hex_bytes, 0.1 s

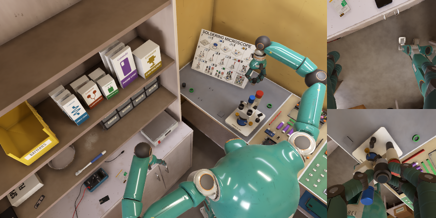R 424 1063 859, 1 98 -19, 99 1 14, 18, tips 0 -18 145, 12 18 146, -12 16 146. L -168 1146 387, 0 100 0, 94 0 33, 126, tips 0 75 145, 12 -74 147, -12 -74 147. Base. Camera 1350, -8 84 54, 100 9 0

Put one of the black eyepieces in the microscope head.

78B77A7887A57FA631F83800800800800800800800800800800800800800800800000800800800800800800800800800800800800
